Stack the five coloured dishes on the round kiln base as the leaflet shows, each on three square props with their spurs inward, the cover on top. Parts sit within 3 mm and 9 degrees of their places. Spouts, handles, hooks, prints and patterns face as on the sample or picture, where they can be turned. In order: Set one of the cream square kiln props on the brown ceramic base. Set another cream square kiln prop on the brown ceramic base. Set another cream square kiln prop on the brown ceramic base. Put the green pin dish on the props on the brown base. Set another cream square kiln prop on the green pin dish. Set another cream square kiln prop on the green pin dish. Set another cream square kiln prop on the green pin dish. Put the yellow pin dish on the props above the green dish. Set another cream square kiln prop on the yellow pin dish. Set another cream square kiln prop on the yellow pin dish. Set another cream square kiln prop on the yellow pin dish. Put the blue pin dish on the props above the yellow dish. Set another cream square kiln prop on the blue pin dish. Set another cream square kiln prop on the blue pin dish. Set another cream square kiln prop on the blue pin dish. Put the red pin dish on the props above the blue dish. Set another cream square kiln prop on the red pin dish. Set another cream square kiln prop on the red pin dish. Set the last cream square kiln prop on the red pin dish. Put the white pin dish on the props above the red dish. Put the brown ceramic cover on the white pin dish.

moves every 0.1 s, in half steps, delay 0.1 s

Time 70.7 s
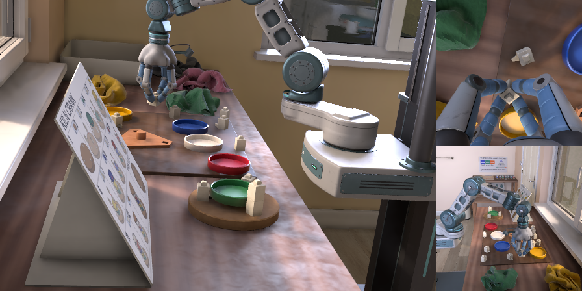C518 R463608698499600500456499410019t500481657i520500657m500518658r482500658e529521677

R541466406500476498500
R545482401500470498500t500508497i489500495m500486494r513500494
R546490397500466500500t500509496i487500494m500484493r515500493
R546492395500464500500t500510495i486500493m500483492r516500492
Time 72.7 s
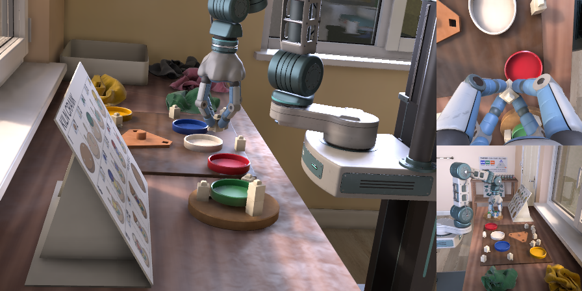C518 R509594593500600500568500427019t500481657i520500657m500518658r482500658e554507644

R544494395500464500500
R544494397498466500500
R544496399498472500500
R539500410498480500500
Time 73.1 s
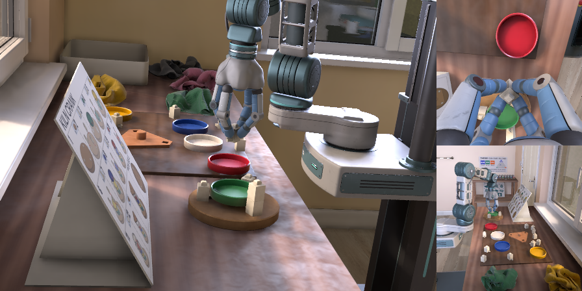C518 R517593573500600501583501444019t500481657i520500657m500518658r482500658e551508632

R533504424500488500500
R523510447
R513514471
R505512487
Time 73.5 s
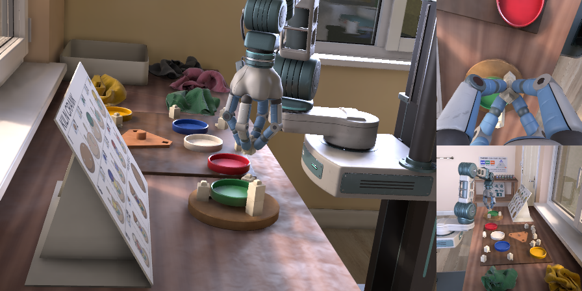C518 R526594555500600501590501456019t500481657i520500657m500518658r482500658e550509619

R502506498498500498500
hold
hold
hold
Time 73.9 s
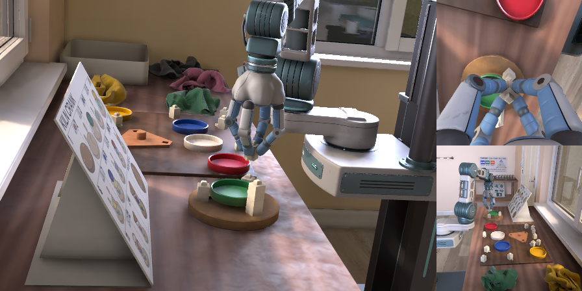C518 R526596553500600500590500456019t500481657i520500657m500518658r482500658e550509618

R500504500
R500512500
R500524500
R500532498500498500500
